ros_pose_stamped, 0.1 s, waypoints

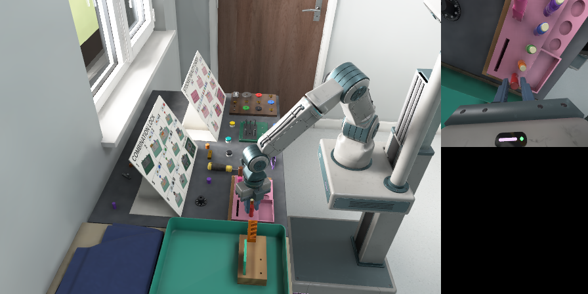R 464 323 68, 0 1 -100, -87 -50 -1, 25. Base. Camera 492 1189 1005, 7 -79 -61, -100 -9 0
pose: {position: {x: 0.4639, y: 0.3228, z: 0.0685}, orientation: {x: -0.866, y: 0.500, z: -0.001, w: 0.004}}
gripper: {position: 0.0247}
base: {forward: 0.0000, left: 0.0000, turn_left: 0.000}

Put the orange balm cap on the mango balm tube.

pose: {position: {x: 0.4658, y: 0.3184, z: 0.1014}, orientation: {x: -0.865, y: 0.502, z: -0.001, w: 0.003}}
base: {forward: 0.0000, left: 0.0001, turn_left: 0.000}
